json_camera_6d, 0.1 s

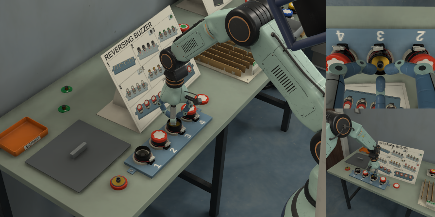R 37 35 1774, 0 78 63, -91 26 -32, 17, tips 0 -17 133, 14 8 132, -15 8 133. Base. Camera 1996, 1 -78 -62
{"arm": {"position": [0.037, 0.035, 1.774], "rotation": [0.415, 0.573, -0.707, -0.910, 0.260, -0.323], "gripper": 0.017, "thumb": [0.000, -0.017, 0.133], "index": [0.014, 0.008, 0.132], "middle": [-0.015, 0.008, 0.133]}, "base": [0.000, 0.000, 0.000]}

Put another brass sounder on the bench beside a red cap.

{"arm": {"position": [0.038, 0.036, 1.776], "rotation": [0.415, 0.573, -0.706, -0.910, 0.261, -0.323], "gripper": 0.018, "thumb": [0.000, -0.016, 0.133], "index": [0.015, 0.008, 0.132], "middle": [-0.015, 0.008, 0.132]}, "base": [0.000, 0.000, 0.000]}
